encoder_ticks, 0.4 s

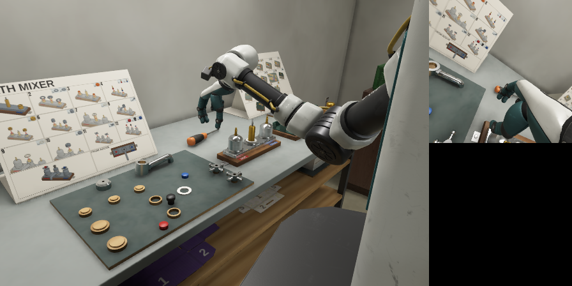R joints 30 40 87 29 -79 15, 544 -511 134, 0 0 -100, 95 -32 0, 48, tips 15 15 124, 23 78 125, 7 78 125, -10 41 66, -21 39 59. Torso joints 352. Base. Camera 79 219 434, 48 -78 -39, -85 -53 2
2387,2508,3033,2381,1144,2219,48,15,15,124,23,78,125,7,78,125,-10,41,66,-21,39,59,352,0,0,2048

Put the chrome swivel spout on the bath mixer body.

2454,2331,2985,2240,1137,2151,48,15,15,124,23,78,125,6,78,125,-10,41,66,-21,39,59,352,0,0,2048
